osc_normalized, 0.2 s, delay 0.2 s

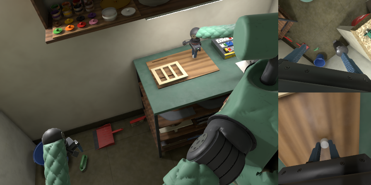R 683 -708 863, 0 0 -100, 82 -57 0, 25. L 649 499 1094, 0 0 -100, 0 100 0, 110. Base. Camera 16 539 2076, 49 -43 -76, -76 -64 -12

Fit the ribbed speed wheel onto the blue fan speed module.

[-0.122, -0.181, 0.201, 0.000, 0.000, 0.000, 1.00, -0.003, 0.003, 0.001, 0.000, 0.000, 0.000, -1.00, 0.000, 0.000, -0.001]
